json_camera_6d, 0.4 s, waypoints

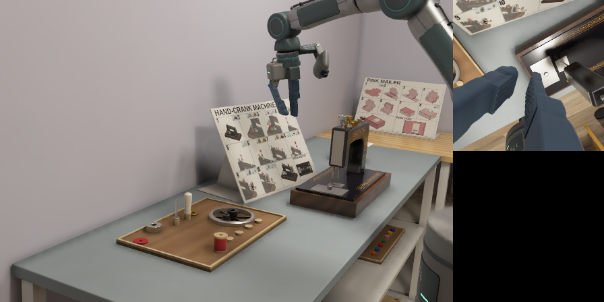R 190 -113 1598, 11 96 27, 95 -18 24, 15. Base. Camera 521, 5 -97 -23
{"arm": {"position": [0.190, -0.113, 1.598], "rotation": [-0.278, -0.231, 0.933, 0.954, -0.179, 0.240], "gripper": 0.015}, "base": [0.000, 0.000, 0.000]}

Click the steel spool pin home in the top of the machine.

{"arm": {"position": [0.077, -0.063, 1.518], "rotation": [-0.487, -0.218, 0.846, 0.873, -0.154, 0.463], "gripper": 0.015}, "base": [0.000, 0.000, 0.000]}
